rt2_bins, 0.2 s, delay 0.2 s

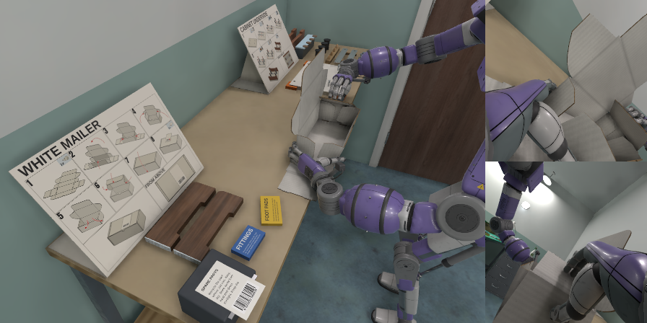R 454 -120 892, 1 79 -62, 2 62 79, 63, tips 15 8 124, 21 86 125, 4 86 125, -12 86 122. L 451 116 833, -10 -99 -12, -99 10 2, 96, tips 14 31 114, 21 -129 107, 4 -130 108, -12 -131 104. Base. Camera 317 951 1455, 34 -69 -63, -90 -44 -1

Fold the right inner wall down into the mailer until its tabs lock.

0 130 131 126 102 122 121 88 128 128 128 128 128 128 128 128 128 128 128 128 128 128 128 128 128 128 0 128 128 128 128 128 128 128 128 128 128 128 128 128 128 128
